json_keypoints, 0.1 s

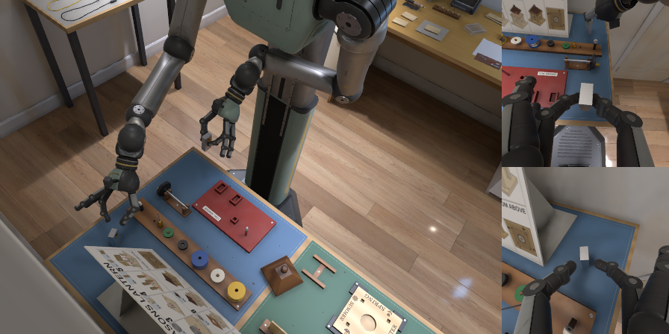R 639 -51 887, 66 34 -67, 46 -89 0, 27, tips 0 -23 145, 23 103 129, 0 22 147, -23 103 129. L 288 -26 962, 73 -1 -68, 0 -100 1, 9, tips 0 15 144, 23 -80 145, 0 -12 146, -23 -80 145. Base. Camera 845 508 1847, -51 -33 -79, -64 76 9
{"right": {"points": [559.8, -91.2, 967.7, 628.5, -29.8, 887.3, 649.9, -71.4, 887.4], "thumb": [0.0, -22.9, 144.6], "index": [23.0, 102.7, 129.0], "middle": [0.0, 21.5, 146.7], "ring": [-23.0, 102.7, 129.0]}, "left": {"points": [200.4, -24.7, 1044.3, 288.0, -40.1, 962.4, 288.1, -11.0, 962.2], "thumb": [0.0, 14.9, 143.8], "index": [23.0, -79.7, 144.6], "middle": [0.0, -11.9, 146.1], "ring": [-23.0, -79.7, 144.6]}, "base": [0.0, 0.0, 0.000]}

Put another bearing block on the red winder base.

{"right": {"points": [560.5, -90.4, 965.7, 629.2, -29.1, 885.3, 650.5, -70.6, 885.4], "thumb": [0.0, -23.5, 144.2], "index": [23.0, 102.6, 129.1], "middle": [0.0, 21.2, 146.7], "ring": [-23.0, 102.6, 129.1]}, "left": {"points": [200.6, -24.7, 1044.4, 288.2, -35.5, 962.5, 288.3, -15.5, 962.4], "thumb": [0.0, -9.4, 131.1], "index": [23.0, -79.3, 144.8], "middle": [0.0, 24.4, 122.5], "ring": [-23.0, -79.3, 144.8]}}
